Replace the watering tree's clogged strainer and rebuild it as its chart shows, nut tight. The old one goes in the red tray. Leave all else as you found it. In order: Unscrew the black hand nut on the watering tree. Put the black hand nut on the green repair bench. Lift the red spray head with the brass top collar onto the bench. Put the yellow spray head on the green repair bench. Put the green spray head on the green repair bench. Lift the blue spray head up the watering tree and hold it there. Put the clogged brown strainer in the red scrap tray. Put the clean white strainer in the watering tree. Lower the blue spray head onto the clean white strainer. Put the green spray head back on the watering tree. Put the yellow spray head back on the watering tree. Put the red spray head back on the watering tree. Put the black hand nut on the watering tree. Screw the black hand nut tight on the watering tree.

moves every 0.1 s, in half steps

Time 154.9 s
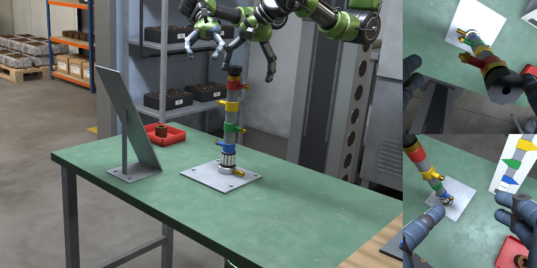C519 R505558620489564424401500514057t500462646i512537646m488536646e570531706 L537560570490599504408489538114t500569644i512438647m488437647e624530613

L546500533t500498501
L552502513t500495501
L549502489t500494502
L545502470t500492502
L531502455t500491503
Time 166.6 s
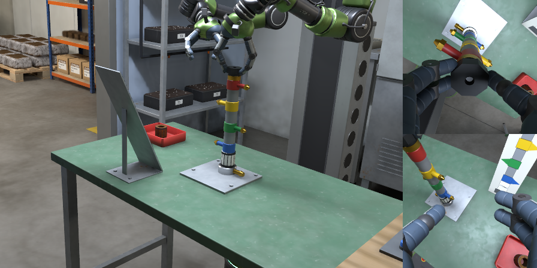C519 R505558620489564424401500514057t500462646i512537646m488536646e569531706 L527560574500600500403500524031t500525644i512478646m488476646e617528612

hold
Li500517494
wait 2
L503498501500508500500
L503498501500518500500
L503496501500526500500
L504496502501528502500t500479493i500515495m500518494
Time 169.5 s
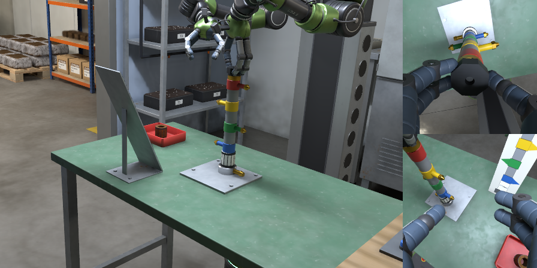C519 R505558621489564424401500514057t500462646i512537646m488536646e570531706 L527560574500600500454500589031t500525644i512478646m488476646e607524604

L506494501501484502500t500501500i500501500m500501500
L506494501500484500500t500502500i500499500m500499500
L504496502500484500500t500502500i500497500m500497500
L504496502500454500500t500503500i500496500m500496500
L504498502500416500500t500499500i500499500m500499500
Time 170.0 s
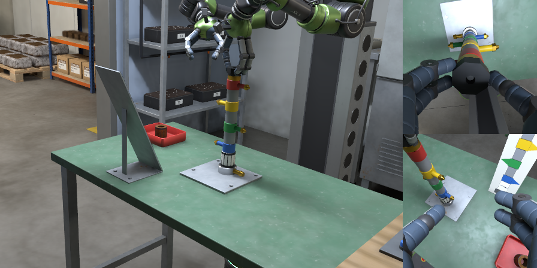C519 R505558620489564424401500514057t500462646i512537646m488536646e570531706 L528559574500600500441500581038t500529645i512475646m488473646e609525605

L504498502500388500500t500506500i500491500m500493500
L501498502500386500500t500506500i500492500
L500498500499420503500t500508500
L500498500499460503500t500503500
Lt500500501
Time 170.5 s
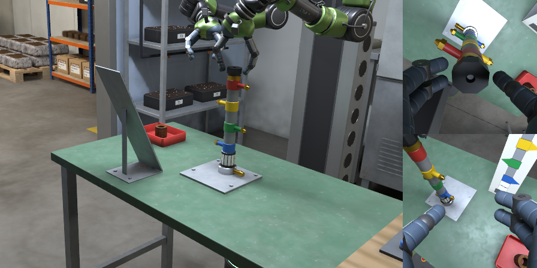C519 R505558621489564424401500514057t500462646i512537646m488536646e569531706 L528559574500600500403500525052t500536645i512467646m488467646e616528612

Lt500496500i500504500m500504500
Lt500489500i500512500m500512500
L504500502500500500500t500488500
Lt500489500i500510500m500510500
Lt500495499i500503499m500503499
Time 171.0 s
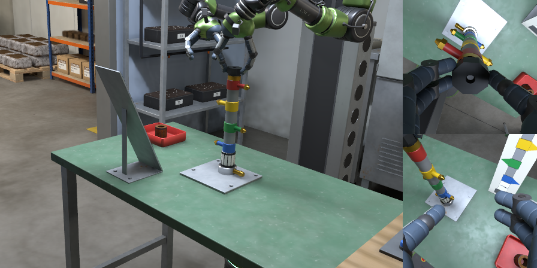C519 R505558620489564424401500514057t500462646i512537646m488536646e569531706 L528559574500600500403500524034t500527646i512476647m488476647e617528612

Lt500486495i500509497m500510497
L501500502t500477491i500516494m500517494
Lt500476490i500517494m500518494
Lt500475490i500519494m500520493
Lt500476491m500521493
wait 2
L503498501500508500500
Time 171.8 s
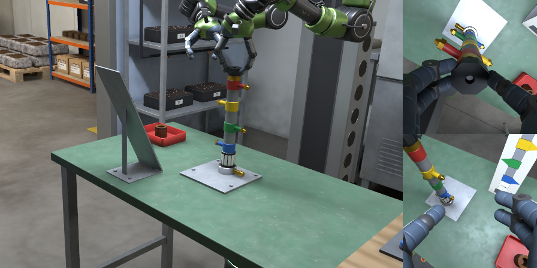C519 R505558620489564424401500514057t500462646i512537646m488536646e569531706 L527559574500600500403500525031t500525644i512477646m488476646e616528612

L503498501500518500500
L503498501500526500500
L503498501500528500500
L504498502501528502500
L504498502501528502500
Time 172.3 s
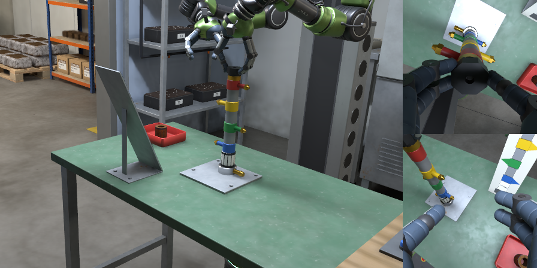C519 R505558620489564424401500514057t500462646i512537646m488536646e569531706 L527559574500600500410500543031t500525644i512478646m488476646e615527610

L504498502501528502500
L503498501500528500500
L503498501500526500500
L503498501500526500500
L504498502500526500500
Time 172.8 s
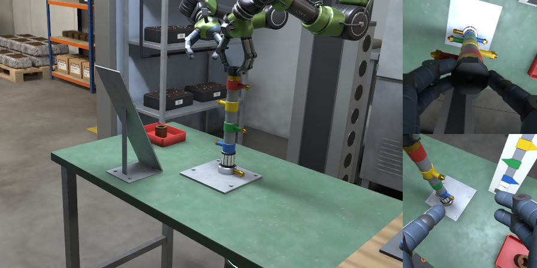C519 R505558621489564424401500514057t500462646i512537646m488536646e569531706 L527559574500600500420500560031t500525644i512478646m488476646e613527608

L503498501500528500500
L503498501500528500500
L503496501501528502500
L504498502501528502500
L503498501501528502500
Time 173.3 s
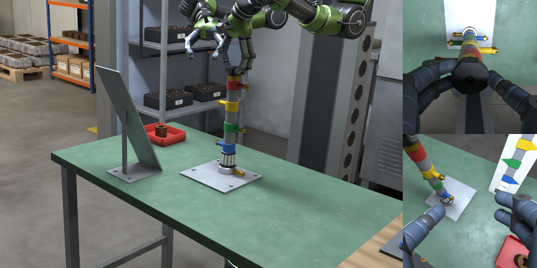C519 R505558621489564424401500514057t500462646i512537646m488536646e569531706 L527559574500600500435500576031t500525644i512478646m488476646e610525606

L503498501500528500500
L504498500500528500500
L506498501500528500500
L503498501500494500500
hold
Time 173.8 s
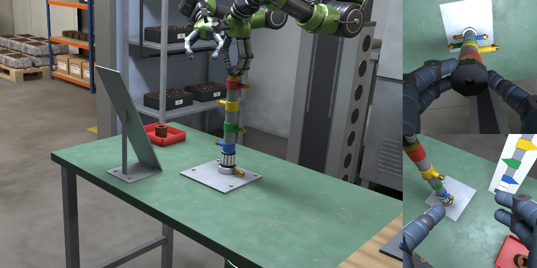C519 R505558620489564424401500514057t500462646i512537646m488536646e570531706 L527559574500600500446500584030t500525644i512479646m488477646e608524605

hold
Li500515495
hold
L504498502500502500500
L504498502500508500500
L504498502500514500500t500477491i500514495m500519493
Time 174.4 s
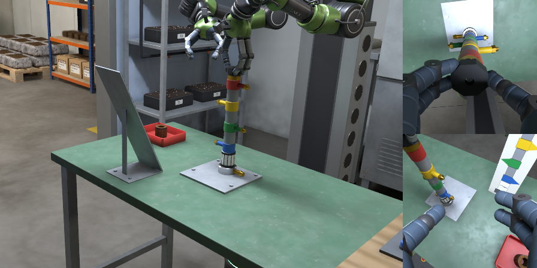C519 R505558620489564424401500514057t500462646i512537646m488536646e570531706 L527559574500600500442500582030t500525644i512480646m488477646e608525605

L506498501500518500500
L506498501501518502500
hold
hold
hold
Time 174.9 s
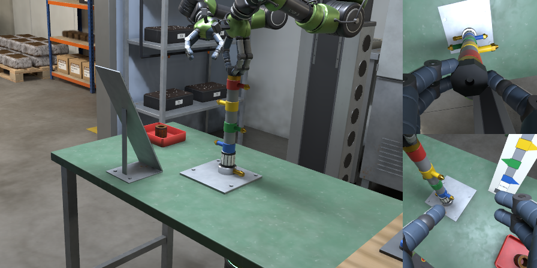C519 R505558620489564424401500514057t500462646i512537646m488536646e570531706 L527559574499600500450500586030t500525644i512479646m488477646e607524604

L503498501500500500500
hold
hold
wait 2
L503498501500500500500
hold
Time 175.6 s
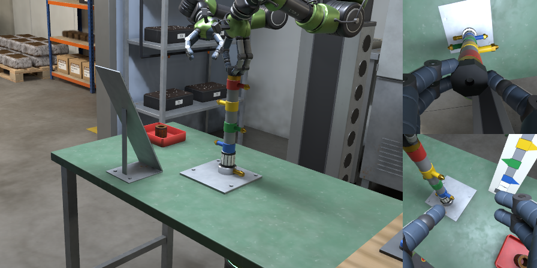C519 R505558621489564424401500514057t500462646i512537646m488536646e570531706 L527559574499600500448500586030t500525644i512480646m488477646e607524604

hold
hold
L503498501500500500500
hold
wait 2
L504498502500500500500t500484495i500510497m500514496
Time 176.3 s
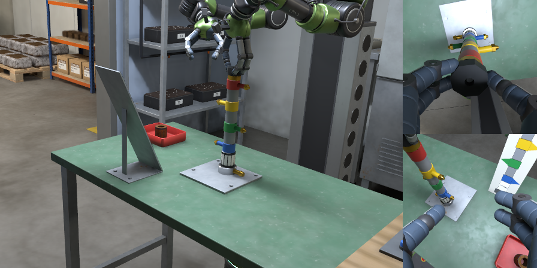C519 R505558621489564424401500514057t500462646i512537646m488536646e569531706 L527559574500600500447500585030t500525644i512480646m488477646e607524605

L506498501502494499500t500495499i500503499m500504499
L507494503t500501500i500499500m500499500
L507486503500494500500t500502500i500498500m500498500
L505470504500486500500t500503500i500497500m500497500
L506454501498476501500t500504500i500495500m500495500
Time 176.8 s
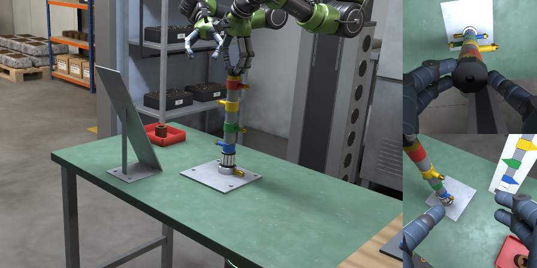C519 R505558620489564424401500514057t500462646i512537646m488536646e570531706 L527558574500600500442500582036t500528645i512477646m488474646e608524605

L516446500498468504500t500514500i500483500m500487500
L532446495494468506500i500482500m500486500
L563454487488470512500i500486500
L591460480482474516500t500504500i500494500
L612468476478478518500
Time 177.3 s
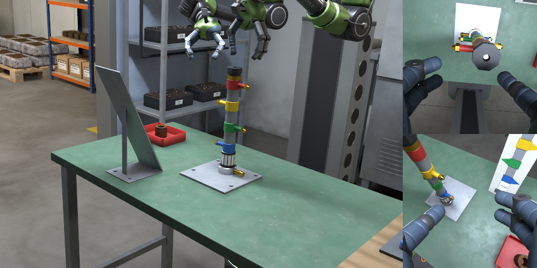C519 R505558620489564424401500514057t500462646i512537646m488536646e569531706 L536547572494600493425500566065t500542645i512460646m488460646e617528609

L618472475477482519500
L616476476475484517500
L607478479477486516500
L583482482480490513500
L558488488486492508500
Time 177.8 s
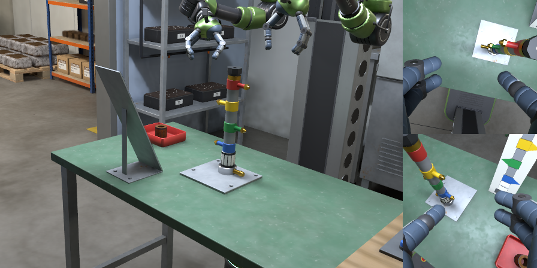C519 R505558620489564424401500514057t500462646i512537646m488536646e569531706 L560541566482595475418500557065t500542645i512459646m488459646e637532623

L531494493
hold
hold
hold
hold
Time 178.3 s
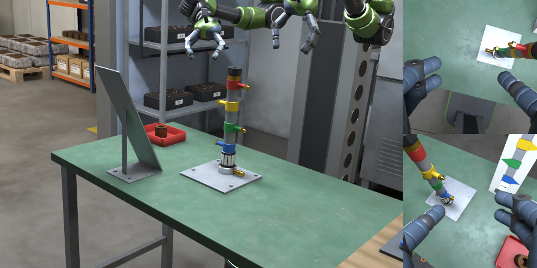C519 R505558620489564424401500514057t500462646i512537646m488536646e569531706 L564541565481594472417500555065t500542645i512459646m488459646e639532626

hold
hold
hold
hold
hold
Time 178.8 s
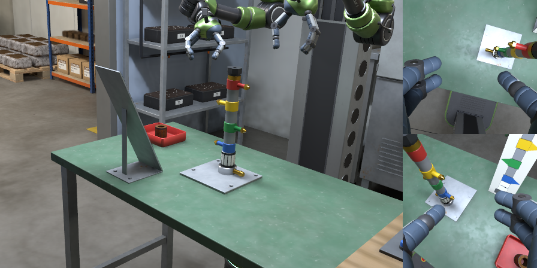C519 R505558620489564424401500514057t500462646i512537646m488536646e569531706 L564541565481594472417500555065t500542645i512459646m488459646e639532626

hold
hold
hold
hold
hold
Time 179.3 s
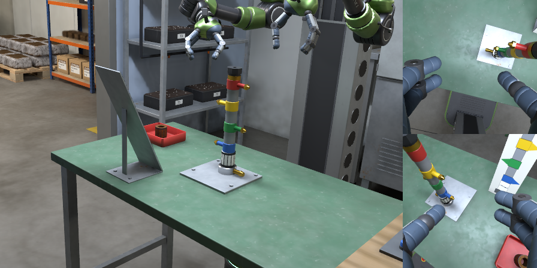C519 R505558620489564424401500514057t500462646i512537646m488536646e569531706 L564541565481594472417500555065t500542645i512459646m488459646e639532626

done
